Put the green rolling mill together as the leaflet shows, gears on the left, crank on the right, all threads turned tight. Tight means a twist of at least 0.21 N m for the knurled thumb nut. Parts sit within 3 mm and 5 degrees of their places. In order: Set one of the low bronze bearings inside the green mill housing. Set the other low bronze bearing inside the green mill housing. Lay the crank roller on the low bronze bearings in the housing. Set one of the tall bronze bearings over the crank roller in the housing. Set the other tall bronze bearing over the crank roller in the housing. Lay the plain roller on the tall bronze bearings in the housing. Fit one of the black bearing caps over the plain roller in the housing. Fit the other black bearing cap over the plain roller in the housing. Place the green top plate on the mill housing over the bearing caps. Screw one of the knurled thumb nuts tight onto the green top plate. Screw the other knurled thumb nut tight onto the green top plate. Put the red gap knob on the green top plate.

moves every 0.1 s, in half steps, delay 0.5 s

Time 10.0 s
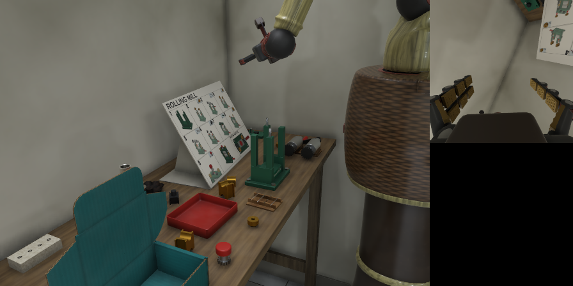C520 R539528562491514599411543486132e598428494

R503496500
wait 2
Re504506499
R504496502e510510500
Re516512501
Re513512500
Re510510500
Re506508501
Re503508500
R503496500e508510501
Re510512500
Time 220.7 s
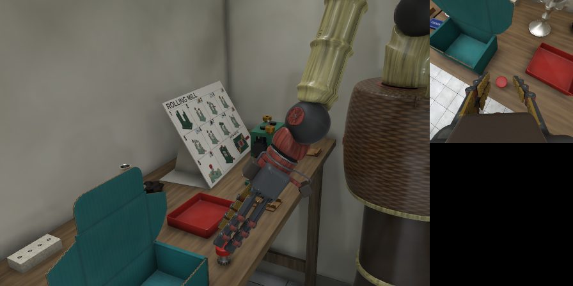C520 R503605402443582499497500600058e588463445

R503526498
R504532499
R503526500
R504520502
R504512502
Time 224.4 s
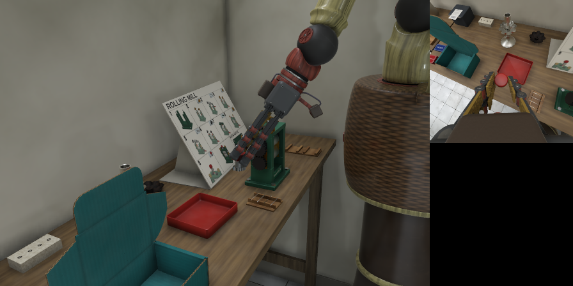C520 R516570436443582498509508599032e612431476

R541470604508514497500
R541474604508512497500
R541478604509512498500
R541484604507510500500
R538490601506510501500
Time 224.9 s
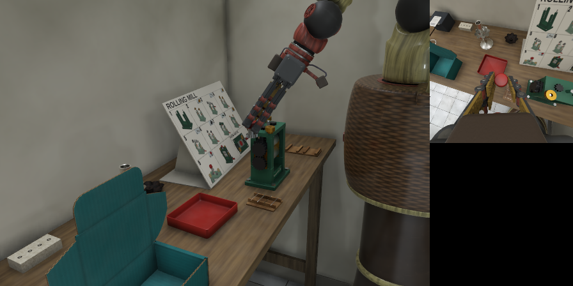C520 R525560462445583508520504598032e623420487

R536498591502508503500
R531508574
R522522549500504503500e508518501
R511528524
R503520508501500502500
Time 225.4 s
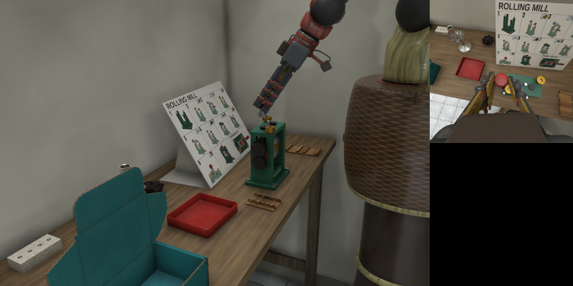C520 R536555489447583517529499596032e637416494

hold
hold
hold
hold
hold
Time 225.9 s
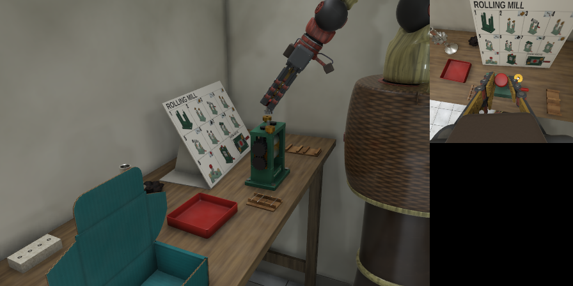C520 R540560503446582519532500595032e641421495

R503508500
R504518502
R504518502
R506510501
R504506499
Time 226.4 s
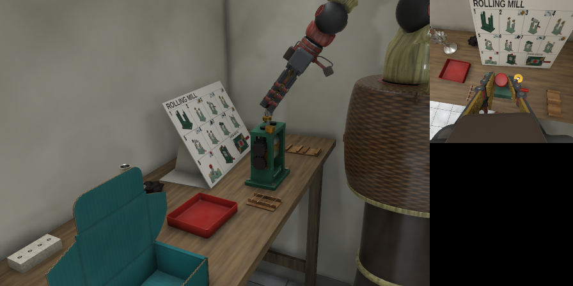C520 R541561503446582519532499595032e642422495

R503506500
R503514500
R503518500
R503528500
R504536502e483524498
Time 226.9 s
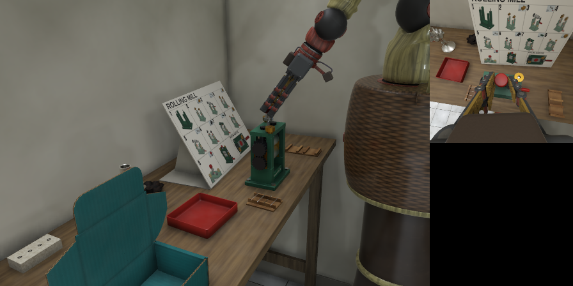C520 R541565503446582519532499595032e641426495

R506540501e477520500
R506536501
R504528502
hold
hold
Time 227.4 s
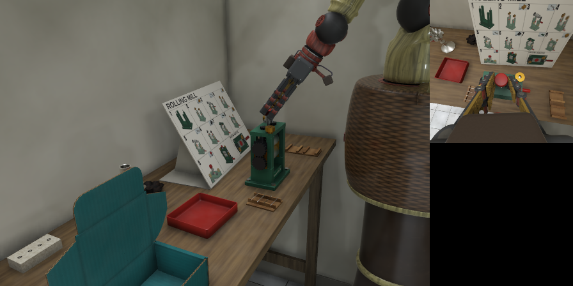C520 R540567503445581519532499595032e641429495

R503508500
R503498500
R503494500
Re486490498
hold
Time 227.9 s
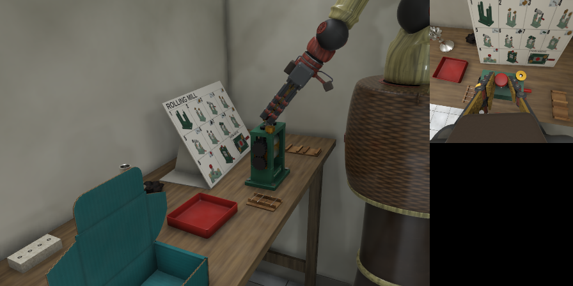C520 R541570503444581519532499595032e640431495

hold
hold
R503496500500500500514
hold
hold
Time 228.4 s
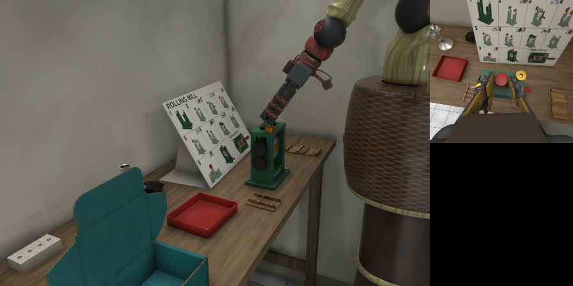C520 R540570503446582519532499595032e638428495

hold
R506496501
hold
R504492502500500500514
R503470500
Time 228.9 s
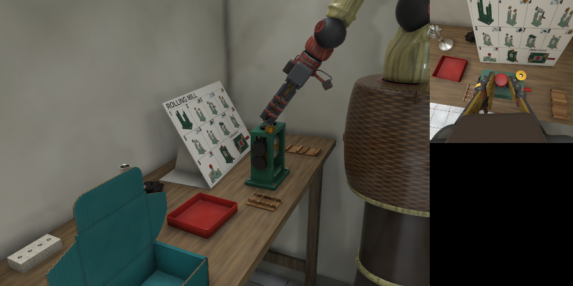C520 R540570503446582519532499595033e638428495

R503442500
R510420500
R522412499
R538420497
R545438496
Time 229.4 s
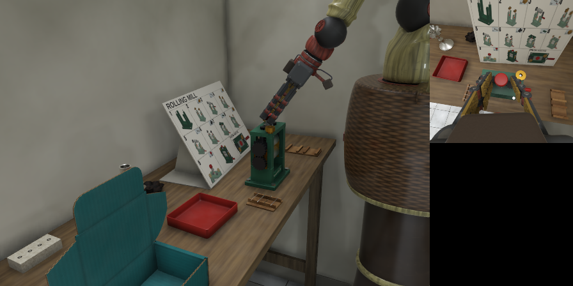C520 R541569503446582519532499595052e638426495

R545460496
R536474498
R522486499
hold
hold
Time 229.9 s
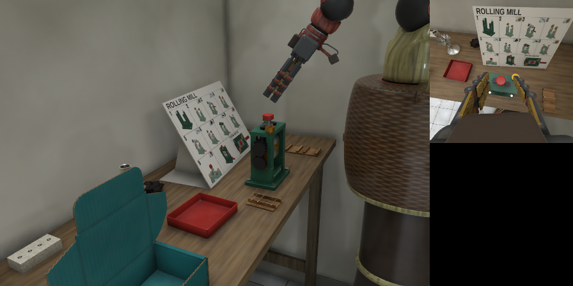C520 R546549503446582519532499595060e649409495

hold
hold
hold
hold
hold
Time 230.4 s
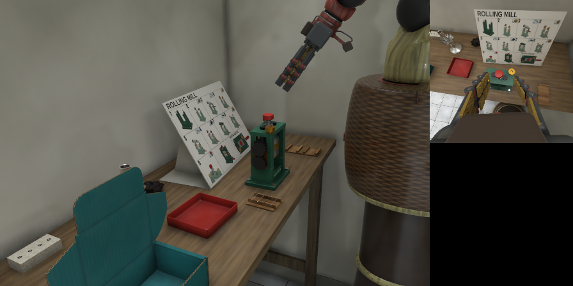C520 R552545502446582519532499595060e653406496

hold
hold
hold
hold
hold
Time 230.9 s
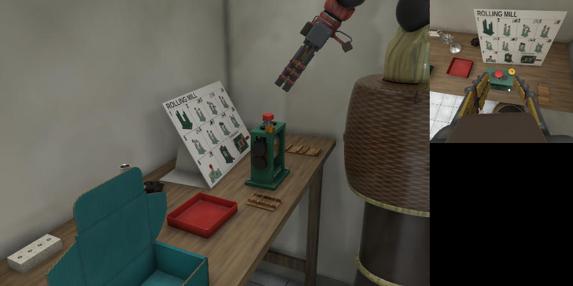C520 R552545502446582519532499595060e653406496

hold
hold
hold
hold
hold
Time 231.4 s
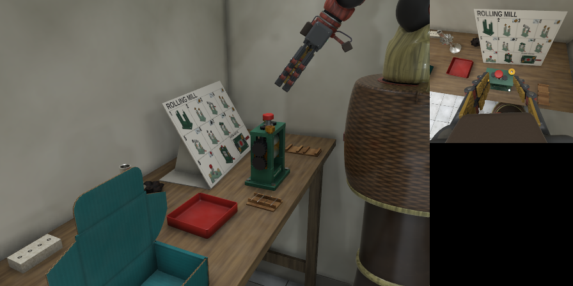C520 R552545502446582519532499595060e653406496

hold
hold
hold
hold
hold
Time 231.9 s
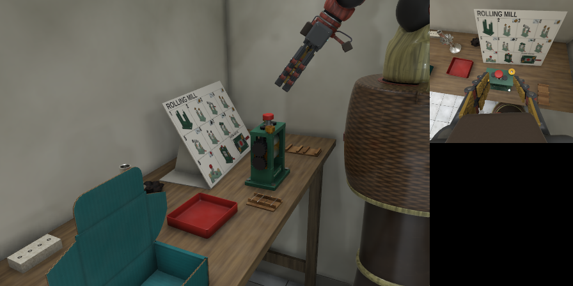C520 R552545502446582519532499595060e653406496

done
